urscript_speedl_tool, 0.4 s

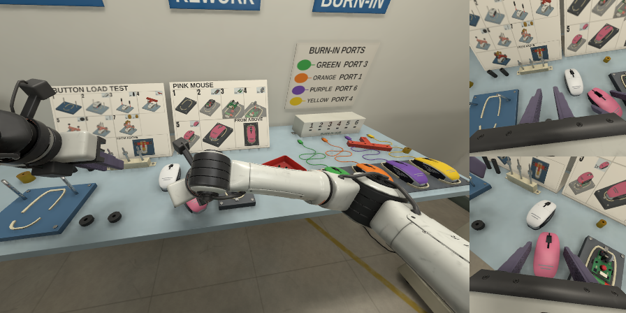R -131 370 325, -36 77 53, 83 0 56, 84. L -325 259 318, -9 76 64, 99 0 15, 30. Base. Head 0 36. Camera 398, 0 59 81, 100 0 0

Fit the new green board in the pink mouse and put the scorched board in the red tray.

speedl(in_tool([-0.010, 0.000, 0.012, 0.00, 0.00, 0.00]), a=5) # right
rq_move(89) # right
speedl(in_tool([0.000, 0.000, 0.000, 0.00, 0.00, 0.00]), a=5) # left
rq_move(195) # left
set_base([0.000, 0.000, 0.000])
set_head([0.00, 0.00])
